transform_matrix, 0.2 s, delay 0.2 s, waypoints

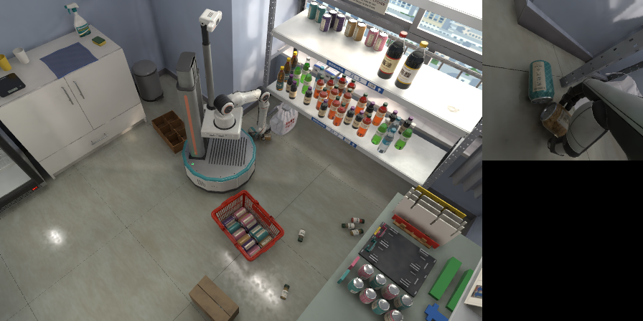R 382 374 42, 26 0 -97, -4 100 -1, 81, tips 21 16 177, 34 118 178, 9 118 178, -14 57 94, -30 55 85. Base. Camera 329 -1603 2333, -5 59 -81, 100 9 1
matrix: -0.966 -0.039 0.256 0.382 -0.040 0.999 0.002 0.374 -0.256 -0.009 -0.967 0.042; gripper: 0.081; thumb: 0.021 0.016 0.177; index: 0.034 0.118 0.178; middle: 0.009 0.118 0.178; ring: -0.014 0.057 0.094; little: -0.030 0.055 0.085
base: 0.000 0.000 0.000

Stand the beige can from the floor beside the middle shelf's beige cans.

matrix: -0.965 -0.039 0.258 0.383 -0.040 0.999 0.004 0.374 -0.258 -0.006 -0.966 0.035; gripper: 0.058; thumb: 0.021 0.029 0.177; index: 0.034 0.107 0.178; middle: 0.009 0.106 0.178; ring: -0.014 0.058 0.094; little: -0.030 0.056 0.085
base: 0.000 0.000 -0.001
